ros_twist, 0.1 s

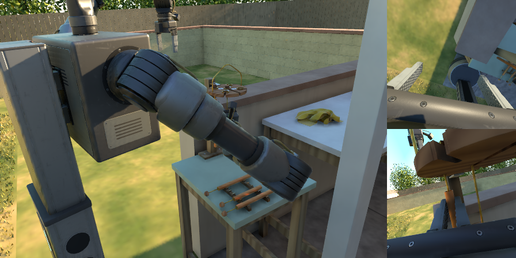R 513 16 274, 44 86 26, 89 -46 0, 15. L 531 346 470, 0 0 -100, 0 -100 0, 110. Base. Camera -205 -739 631, 57 72 -40, 77 -64 -5

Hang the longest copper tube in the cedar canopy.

right_twist: {linear: {x: 0.001, y: -0.003, z: -0.006}, angular: {x: 0.00, y: 0.00, z: 0.00}}
right_gripper: {position: 0.000}
left_twist: {linear: {x: 0.000, y: 0.000, z: 0.000}, angular: {x: 0.00, y: 0.00, z: 0.00}}
left_gripper: {position: 0.110}
cmd_vel: {linear: {x: 0.000, y: 0.000}, angular: {z: 0.00}}
